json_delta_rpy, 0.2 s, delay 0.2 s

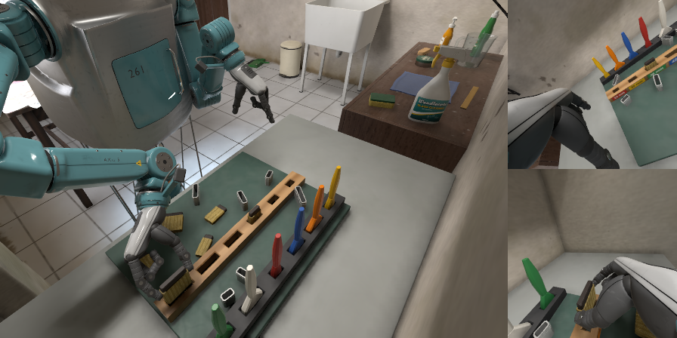R 467 -372 92, 73 -18 -66, -23 -97 0, 35, tips 14 12 124, 15 79 125, 6 45 63. L 400 88 171, 0 0 -100, -100 0 0, 72, tips 15 12 123, 16 -106 124, 6 -44 74. Base. Camera 714 -502 562, -35 66 -67, 89 45 -3

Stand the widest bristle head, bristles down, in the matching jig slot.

{"right": {"position": {"x": -1.2, "y": 1.7, "z": -3.2}, "rotation": {"roll": 1.0, "pitch": 0.9, "yaw": 0.2}, "grip": 0.21}}
